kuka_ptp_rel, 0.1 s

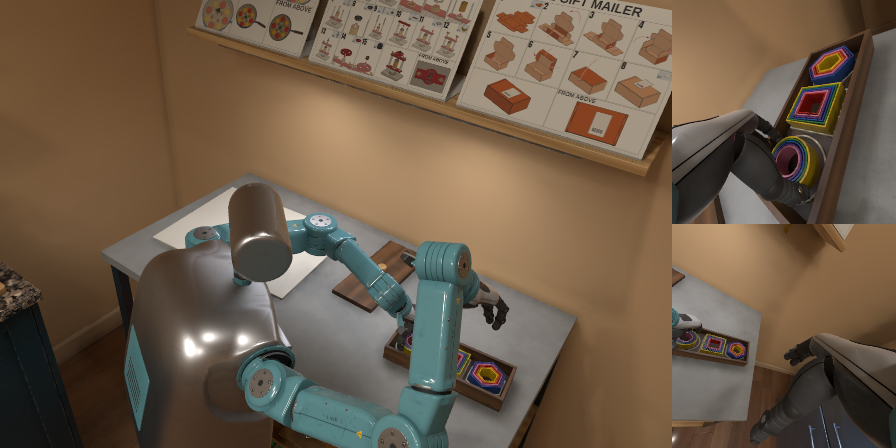R joints 145 63 -67 97 95 -116 35, 436 -363 390, 0 0 -100, 100 0 0, 96, tips 15 -12 123, 21 106 124, 4 106 125. L joints 103 -1 -89 85 51 -89 86, 562 -86 41, 0 1 -100, -100 1 0, 46, tips 15 -5 124, 15 -88 125, 6 -45 62. Torso joints 167. Base. Camera -149 -897 1110, 40 72 -56, 89 -45 6

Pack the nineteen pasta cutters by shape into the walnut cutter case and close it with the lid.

L: PTP_REL {A1 0.04, A2 0.00, A3 0.07, A4 0.00, A5 0.04, A6 -0.05, A7 -0.04}
L: GRIP(51.4)
L: SET_thumb({thumb_x 0.1, thumb_y 1.0, thumb_z 0.0})
L: SET_index({index_x 0.0, index_y -1.5, index_z 0.0})
